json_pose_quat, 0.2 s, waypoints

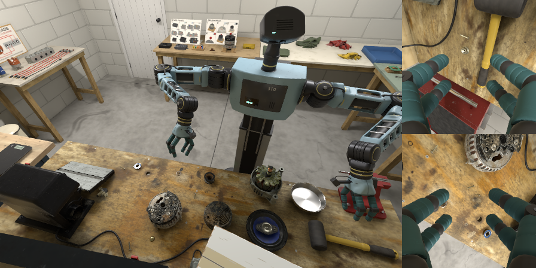R 450 -280 229, 46 -5 -89, 73 -56 40, 45, tips 18 -30 131, 19 31 131, -19 30 131, -19 -31 131. L 452 419 201, 48 23 -85, -83 -21 -52, 47, tips 19 32 131, 19 -31 131, -19 -31 131, -19 31 131. Base. Camera 932 42 885, -66 -29 -69, -38 93 -3
{"right": {"position": [0.450, -0.280, 0.229], "rotation": [0.132, 0.860, 0.452, 0.197], "gripper": 0.045, "thumb": [0.018, -0.030, 0.131], "index": [0.019, 0.031, 0.131], "middle": [-0.019, 0.030, 0.131], "ring": [-0.019, -0.031, 0.131]}, "left": {"position": [0.452, 0.419, 0.201], "rotation": [0.246, -0.767, 0.579, -0.125], "gripper": 0.047, "thumb": [0.019, 0.032, 0.131], "index": [0.019, -0.031, 0.131], "middle": [-0.019, -0.031, 0.131], "ring": [-0.019, 0.031, 0.131]}, "base": [0.000, 0.000, 0.000]}

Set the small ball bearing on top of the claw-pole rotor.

{"right": {"position": [0.454, -0.397, 0.199], "rotation": [0.182, 0.874, 0.420, 0.161], "gripper": 0.046, "thumb": [0.018, -0.031, 0.130], "middle": [-0.019, 0.031, 0.131]}, "left": {"position": [0.452, 0.420, 0.201], "rotation": [0.243, -0.771, 0.576, -0.123]}}
